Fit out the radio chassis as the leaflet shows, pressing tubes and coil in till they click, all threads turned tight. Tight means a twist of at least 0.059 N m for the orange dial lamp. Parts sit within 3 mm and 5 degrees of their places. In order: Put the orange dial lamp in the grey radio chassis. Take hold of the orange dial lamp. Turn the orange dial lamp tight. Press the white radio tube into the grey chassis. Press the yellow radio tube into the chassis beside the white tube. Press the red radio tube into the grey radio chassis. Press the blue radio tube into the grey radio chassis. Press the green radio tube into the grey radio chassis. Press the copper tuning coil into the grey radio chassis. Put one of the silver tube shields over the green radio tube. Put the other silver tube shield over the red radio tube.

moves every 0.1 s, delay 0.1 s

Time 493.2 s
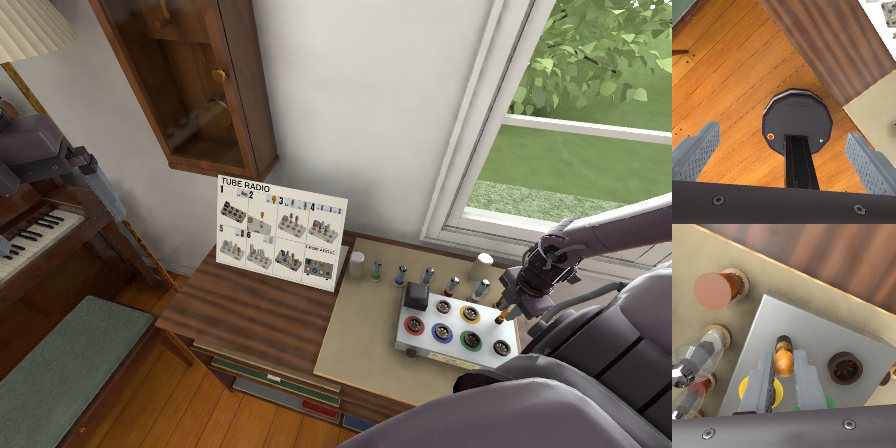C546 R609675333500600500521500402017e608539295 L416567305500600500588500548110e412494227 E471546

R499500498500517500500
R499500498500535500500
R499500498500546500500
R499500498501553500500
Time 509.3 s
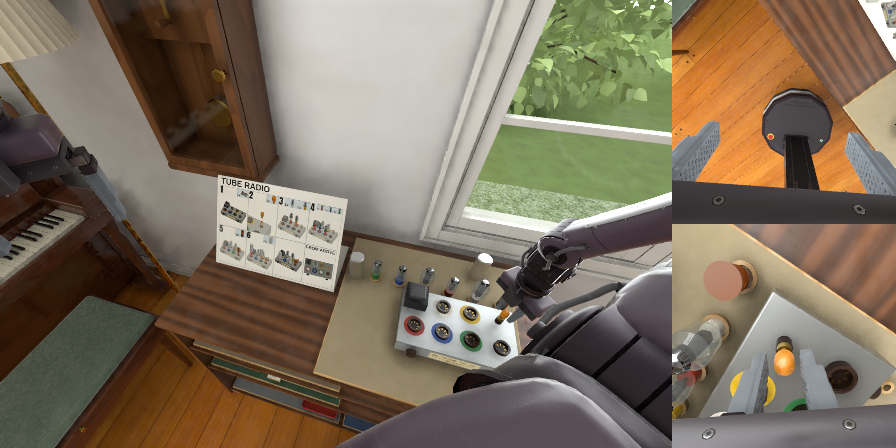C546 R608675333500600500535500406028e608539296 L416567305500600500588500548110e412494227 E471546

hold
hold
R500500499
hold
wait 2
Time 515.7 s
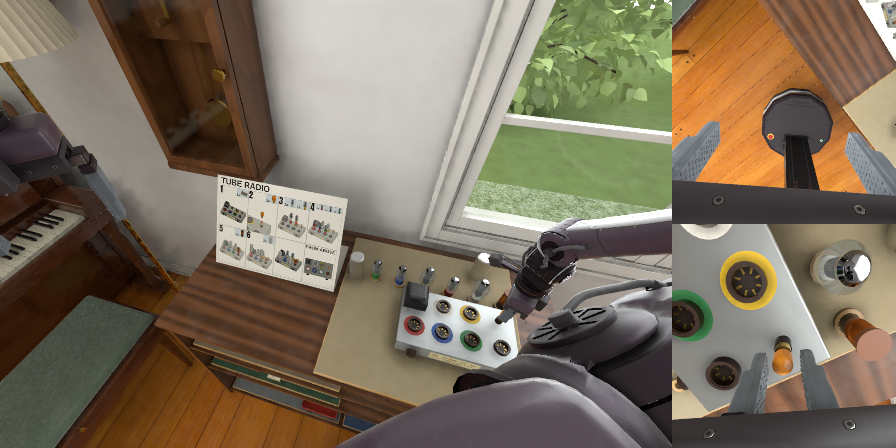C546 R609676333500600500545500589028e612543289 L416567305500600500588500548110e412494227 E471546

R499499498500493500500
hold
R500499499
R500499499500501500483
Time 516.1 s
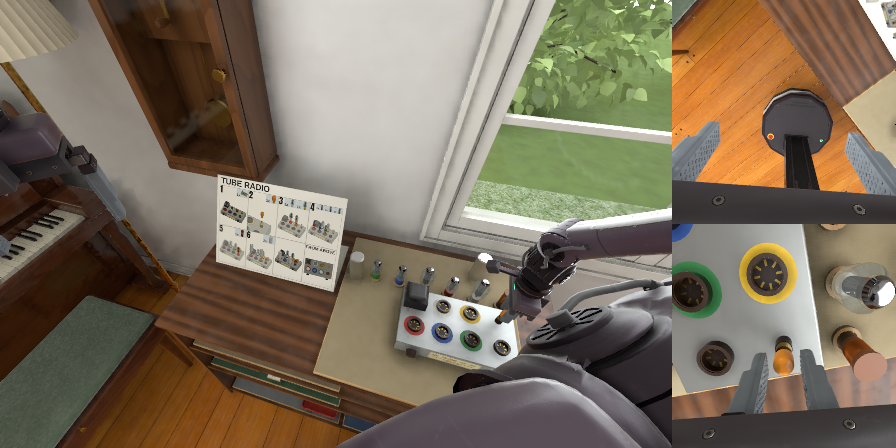C546 R608676333500600500539500592028e612543290 L416567305500600500588500548110e412494227 E471546

hold
hold
hold
hold
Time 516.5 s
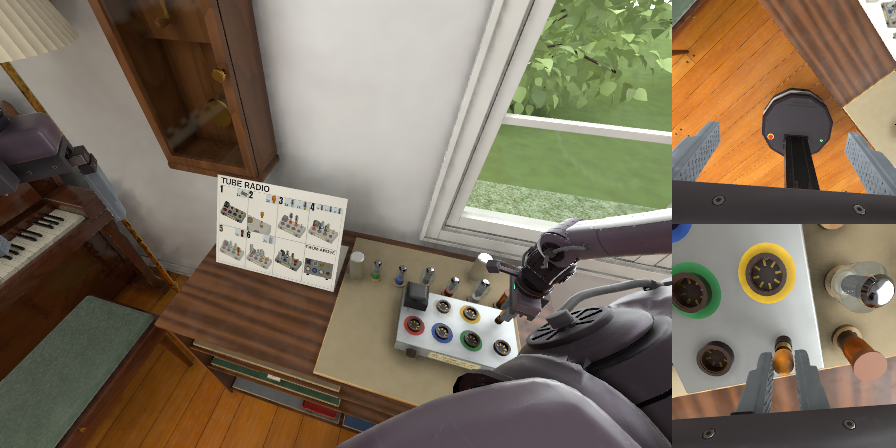C546 R608676333500600500540500592017e612544290 L416567305500600500588500548110e412494227 E471546

hold
R500499499500502500500
R500499499500515500493
R500499499500529500504
R500499499500539499500
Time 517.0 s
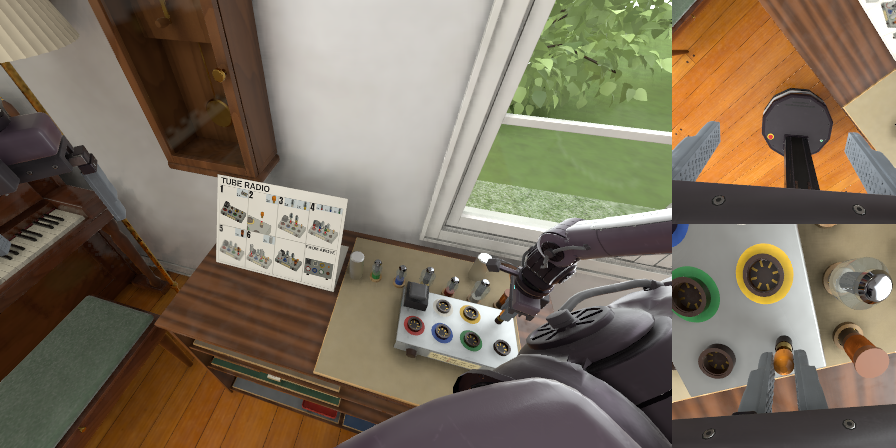C546 R608676333500600500554501584016e613544289 L416567305500600500588500548110e412494227 E471546

R500499499500545499500
R500499499501546500500
R500499499501547500500
R500499500500547500500
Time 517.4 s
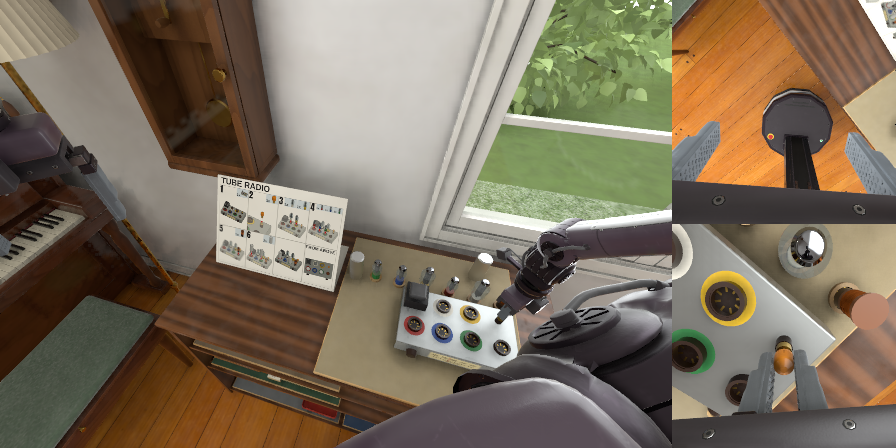C546 R608676333500600500597500524017e613544289 L416567305500600500588500548110e412494227 E471546

R500499500500547500500
R500499500501547499500
R501499499500547499500
R500499498500543500500
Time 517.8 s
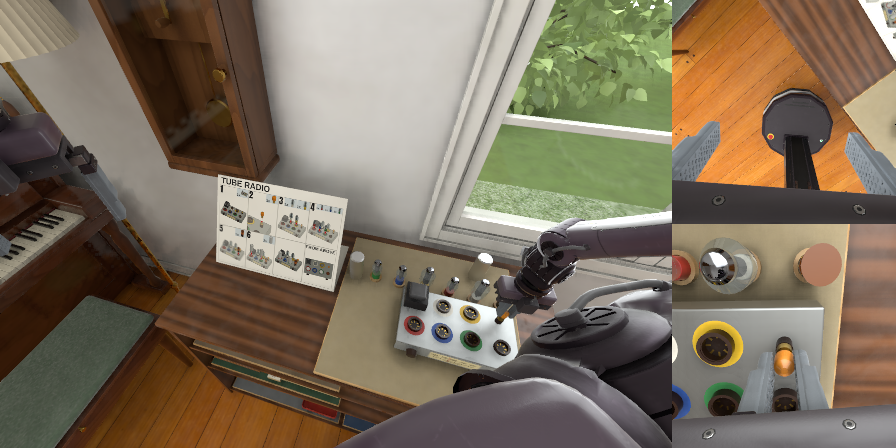C546 R608676333500600500593500462017e613545288 L416567305500600500588500548110e412494227 E471546

R500499498500536500500
R499499498500521500500
hold
R499499498
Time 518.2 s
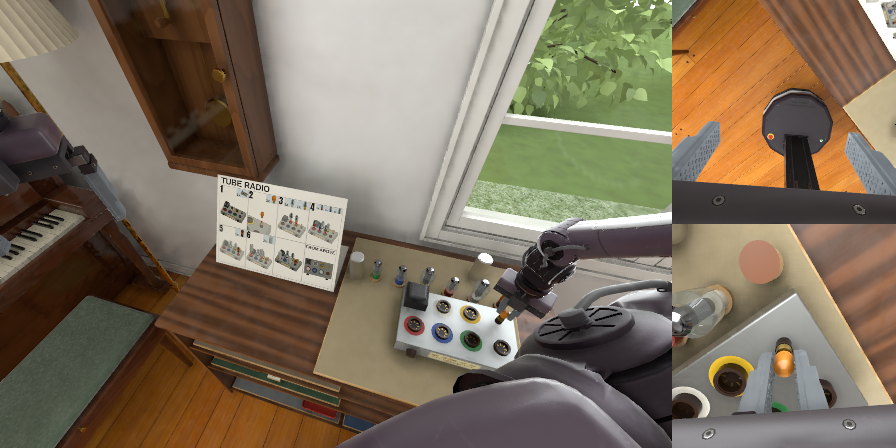C546 R609676333500600500569500427017e614545288 L416567305500600500588500548110e412494227 E471546

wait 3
R499499498500500500490
hold
R499499498500502500500
R499499498500504500500
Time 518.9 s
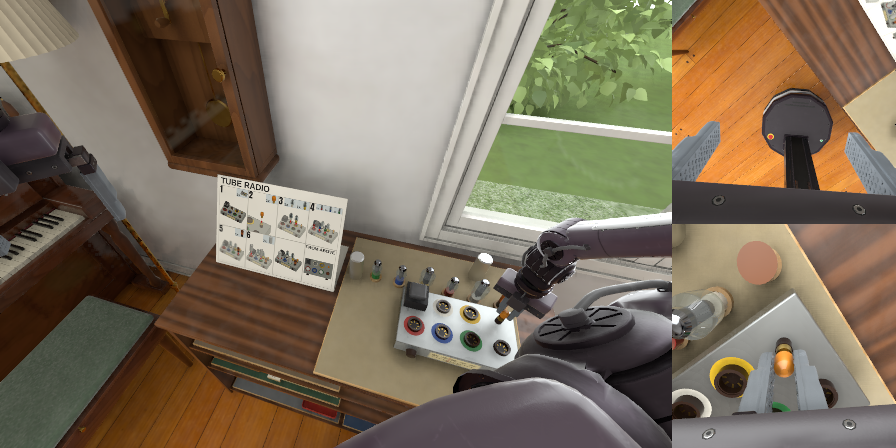C546 R608676333500600500568500427017e613545288 L416567305500600500588500548110e412494227 E471546

R499499498500506500500
R499499498500507500500
R499499498500507500500e502503497
R500499499500507500500
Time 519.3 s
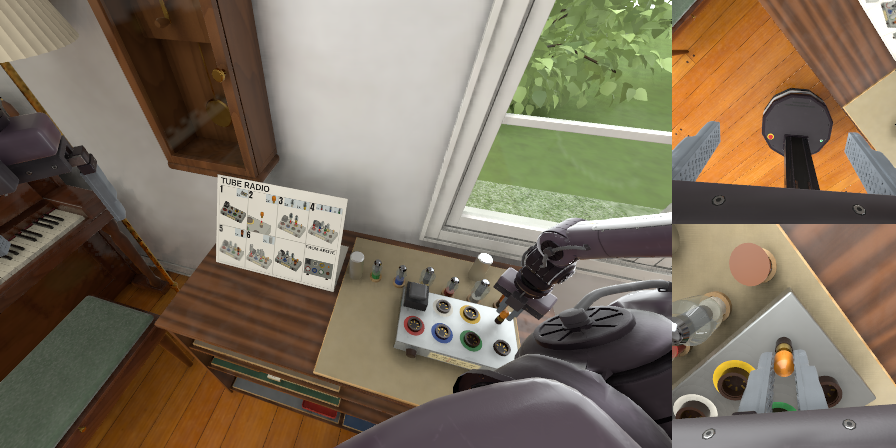C546 R608676333500600500561500421016e614546287 L416567305500600500588500548110e412494227 E471546

R500499499500507500500
R500499499500507500500
R501498499500507500500e502504497
R500498499501507500500e505508491
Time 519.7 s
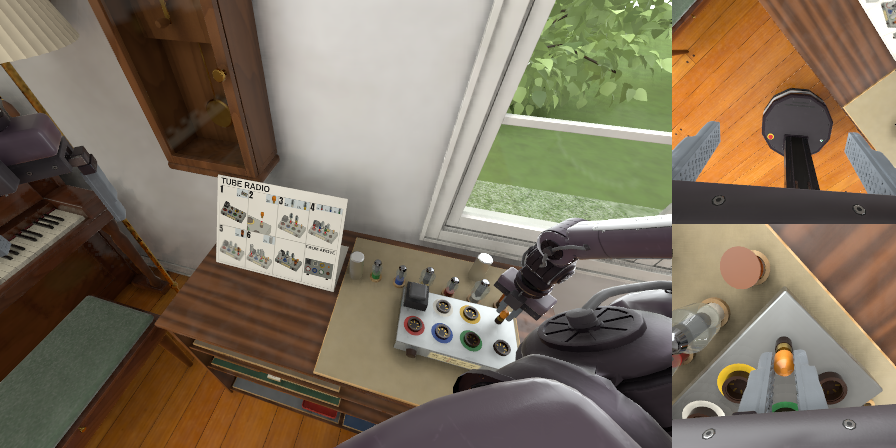C546 R609676333500600500553500415016e615547286 L416567305500600500588500548110e412494227 E471546

R501498499501508499500e506512489
R501498499500508499500e506514489
R501498499500507500500e506515489
R501497499500507500500e505518486 Le500500503
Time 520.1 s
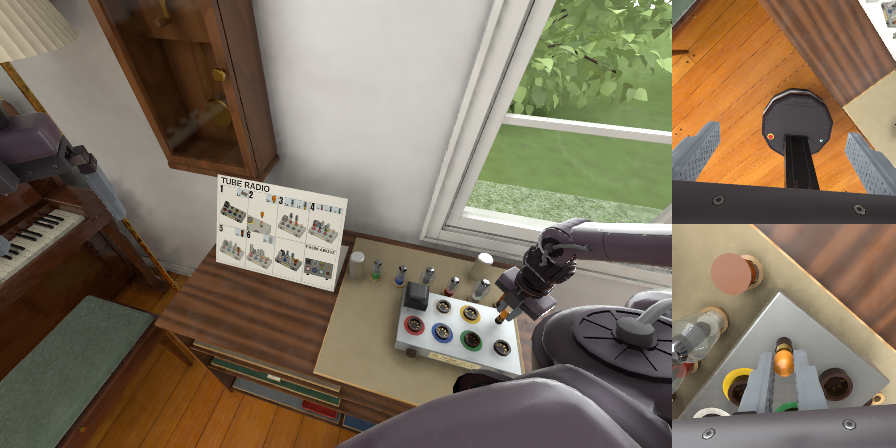C546 R609676333500600500544500410016e617552281 L416567305500600500588500548110e412494227 E471546

R501498499500508500500e505520485 Le500500504
R501498499501509500500e503521486
R500498499501509500500e502523487
R500498499500509500500e501523487
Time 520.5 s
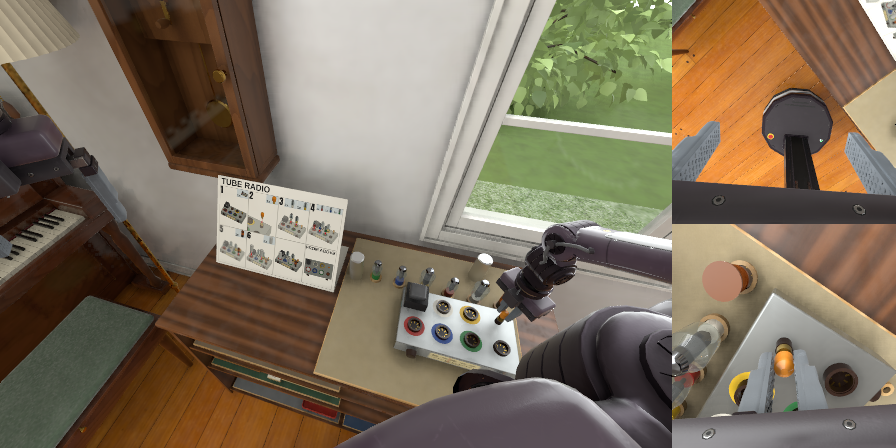C546 R609677333500600500533500406017e619562274 L416568305500600500588500548110e411495227 E471546

R500498499500508500500e500523487
R500498499500508500500e498525489
R500498499500509500500e497524489
R500498499501509500500e495526490
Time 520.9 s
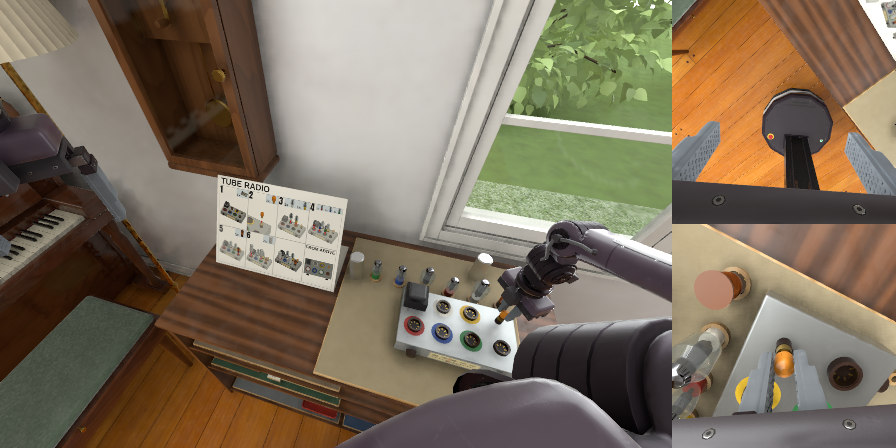C546 R609676333500600499522499402016e618572268 L416567305500600500588500548110e411494227 E471546

R499498499501507500500e495522492
hold
hold
R499498499500501500500
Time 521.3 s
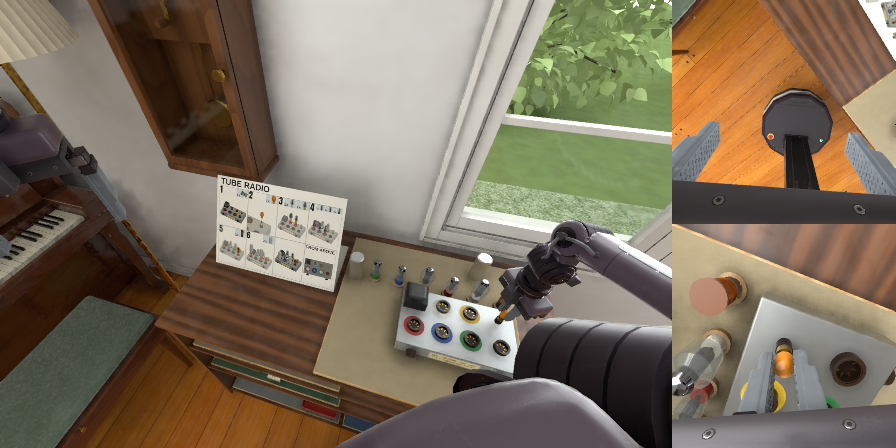C546 R608676333500600500516500401016e617578265 L416567305500600500588500548110e411494227 E471546

hold
hold
R499498499501501500540
hold
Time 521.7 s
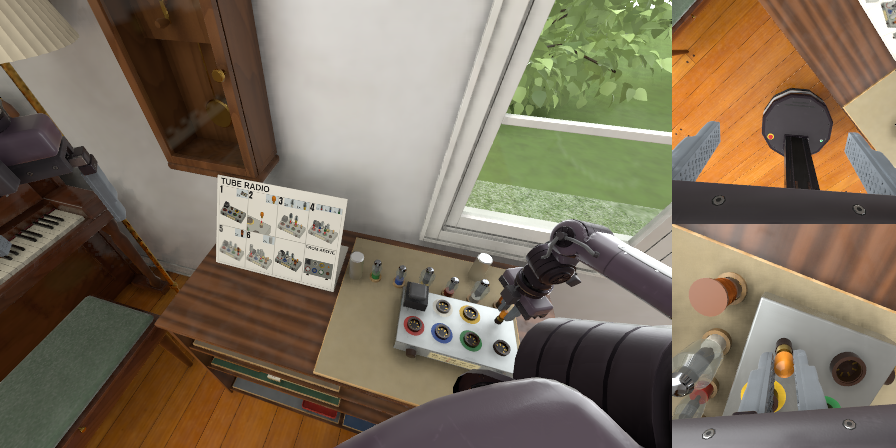C546 R608676333500600500516500401016e617578265 L416567305500600500588500548110e411495227 E471546

R499498499500500500500
hold
hold
R500500498
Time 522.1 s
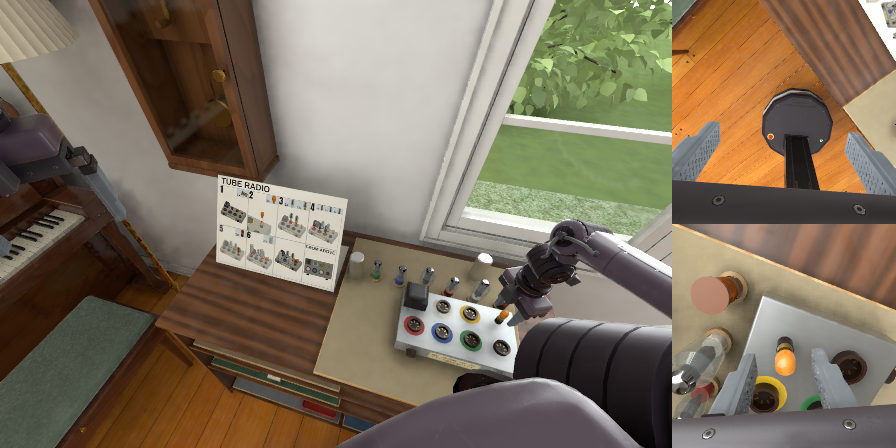C546 R608676333500600500516500401056e617578265 L416567305500600500588500548110e412494228 E471546

hold
hold
R500496498
R499491499e499504498
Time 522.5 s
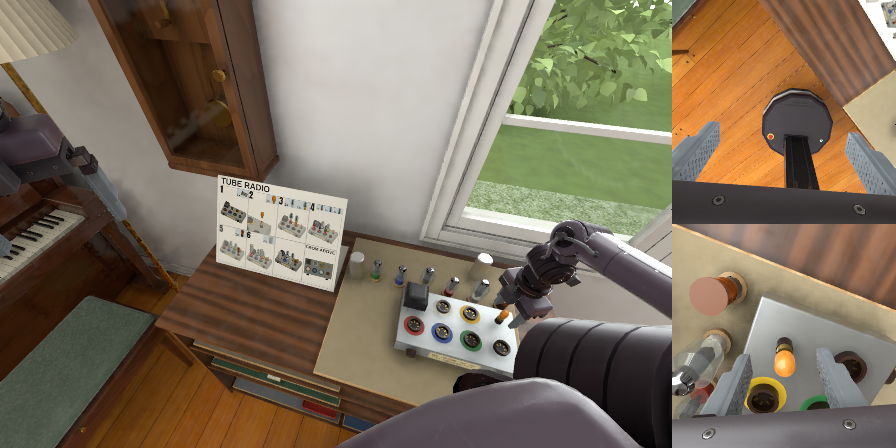C546 R608675333500600500516500401056e617578265 L416567305500600500588500548110e411494228 E471546

R498485502500497500500e499503500
R497480508500488500500e502489510
R496480517500477500500e504472525
R493488526500466500500e501463539
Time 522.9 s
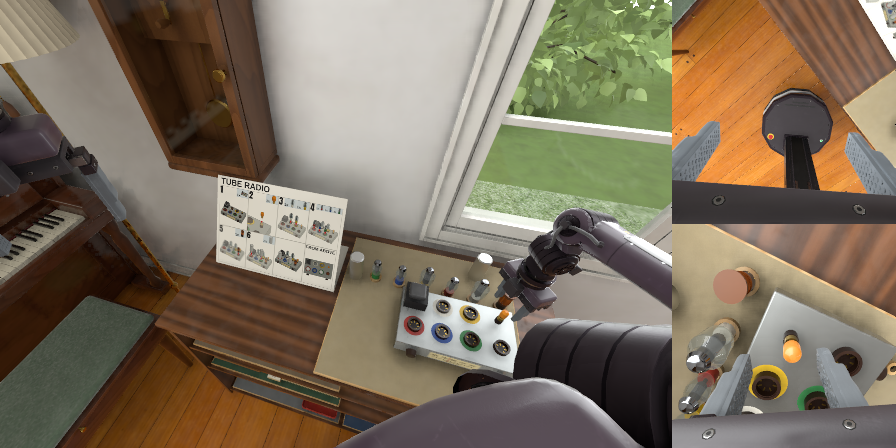C546 R607668337500600500534500406056e618573269 L416567305500600500588500548110e411495228 E471546

R491496532500459500500e494463550
R491499533500457500500e488467551
R492499529500461500500e486477542
R493499519500472500500e489488528
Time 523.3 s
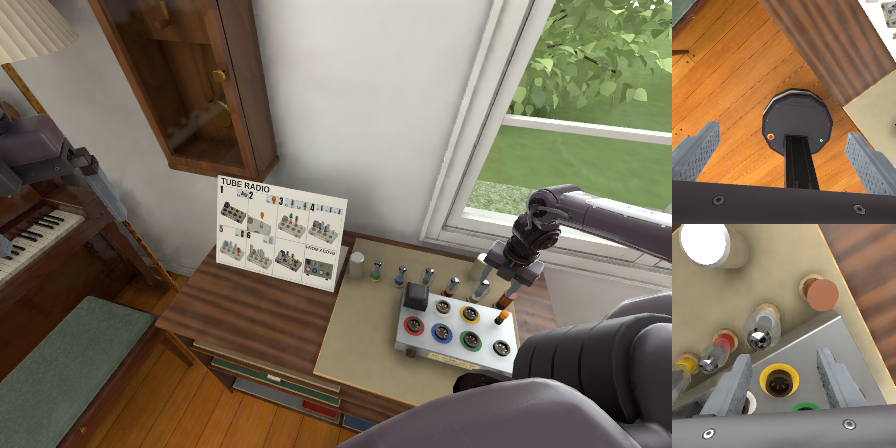C546 R604668351500600500582500443056e614560288 L416568305500600500588500548110e411495227 E471546

R495499510500484500500
R498498503501493500500
hold
hold
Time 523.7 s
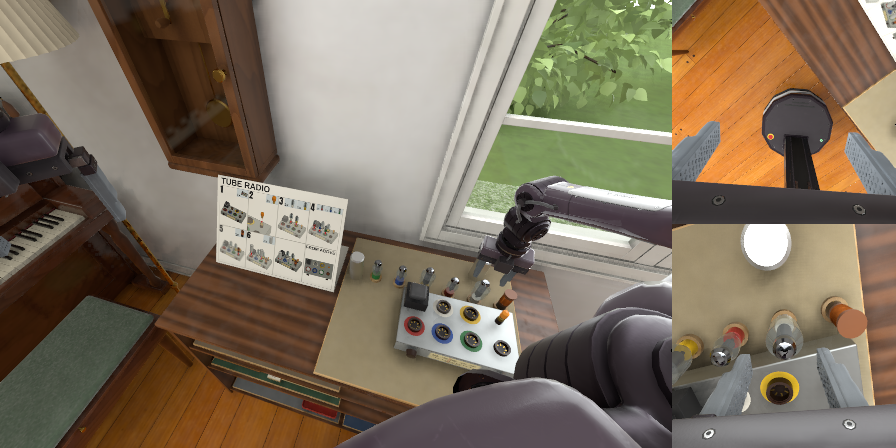C546 R603668354500600500590500457056e612558291 L416567305500600500588500548110e411494227 E471546

hold
R500503500
R501509500
R501517499
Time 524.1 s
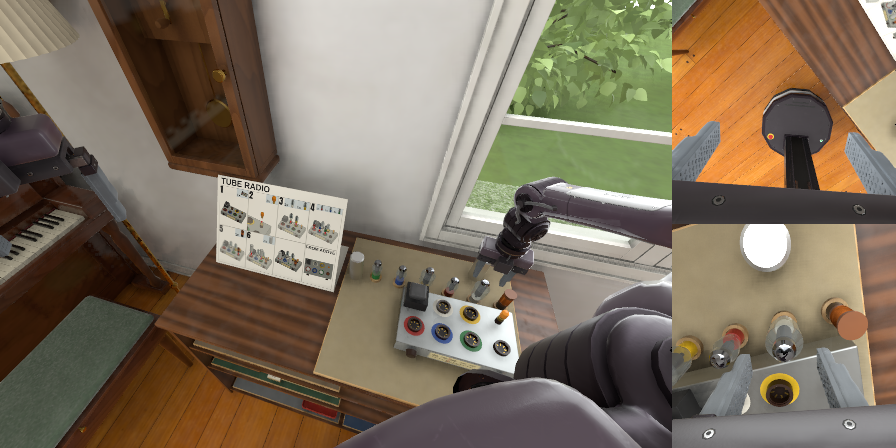C546 R603670355500600500590500456056e611558293 L416567305500600500588500548110e412494227 E471546

R500523498
R500525499500500500500
R499524499e488507516 Le502500502
R499517498
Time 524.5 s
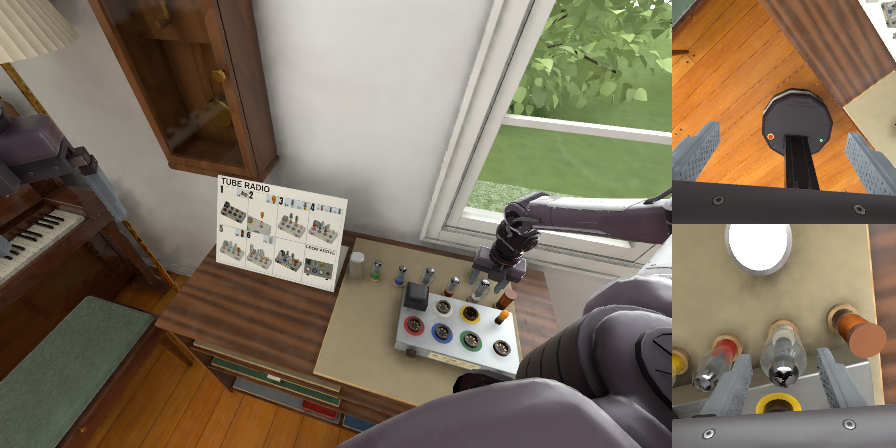C546 R603680355500600500590500456056e607559300 L416567305500600500588500548110e412494227 E471546

R500512497
R499505499
hold
hold
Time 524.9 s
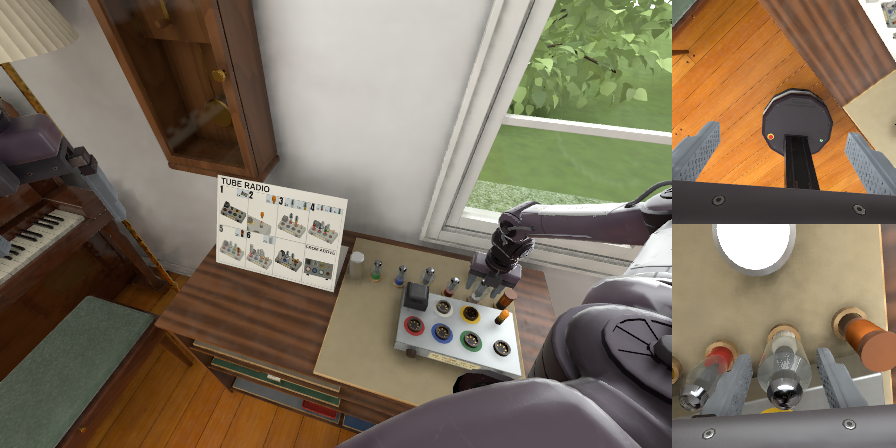C546 R603684355500600500590500456056e606561301 L416567305500600500588500548110e412494227 E471546

hold
hold
R500498499500500500470
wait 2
R500499498
hold
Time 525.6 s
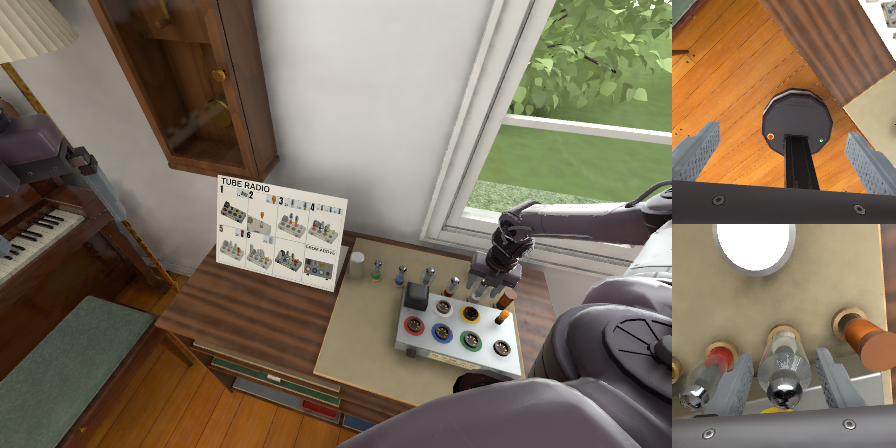C546 R603684355500600500590500456041e606561301 L416567305500600500588500548110e412494227 E471546

hold
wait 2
R500496499
R500490499
R498479498
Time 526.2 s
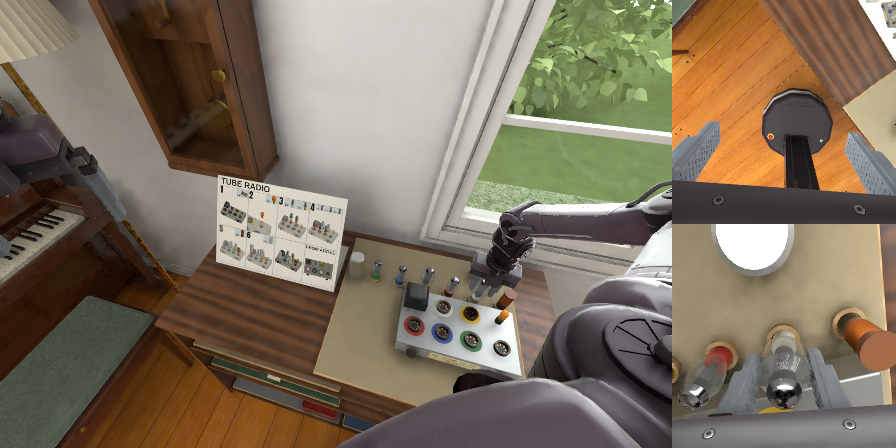C546 R603682355500600500590500456040e607560300 L416567305500600500588500548110e412494227 E471546

R495467497
R487463493
R474465488
R464475484
